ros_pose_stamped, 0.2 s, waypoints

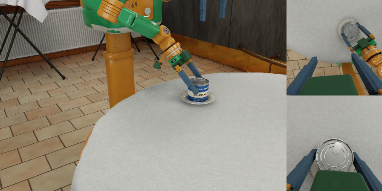R 446 48 810, 56 33 -76, 51 -86 1, 80. L 403 135 1040, 0 0 -100, 0 -100 0, 80. Camera 1123 -585 1198, -78 46 -42, 52 85 -4
right_pose: {position: {x: 0.4462, y: 0.0480, z: 0.8102}, orientation: {x: -0.903, y: -0.252, z: -0.336, w: 0.087}}
right_gripper: {position: 0.0799}
left_pose: {position: {x: 0.4033, y: 0.1349, z: 1.0402}, orientation: {x: 1.000, y: 0.002, z: -0.002, w: 0.001}}
left_gripper: {position: 0.0800}

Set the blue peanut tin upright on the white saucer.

right_pose: {position: {x: 0.4457, y: 0.0480, z: 0.8107}, orientation: {x: -0.903, y: -0.252, z: -0.336, w: 0.086}}
right_gripper: {position: 0.0800}
left_pose: {position: {x: 0.4036, y: 0.1350, z: 1.0402}, orientation: {x: 1.000, y: 0.002, z: -0.001, w: 0.000}}
